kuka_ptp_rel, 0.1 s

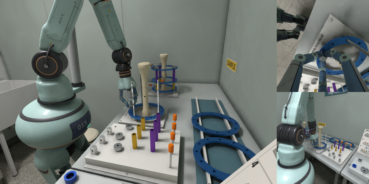R joints -29 19 141 -37 14 64, 297 137 30, 12 -6 -99, 99 1 12, 14, tips 0 -13 146, 14 7 147, -14 7 147. Torso joints 313. Base. Camera 560 -535 349, -29 90 -33, 96 29 -6

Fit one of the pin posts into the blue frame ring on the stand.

GRIP(20.9)
SET_thumb({thumb_x 0.0, thumb_y -2.3, thumb_z 0.0})
SET_index({index_x 2.6, index_y 1.3, index_z 0.2})
SET_middle({middle_x -1.6, middle_y 1.3, middle_z 0.1})
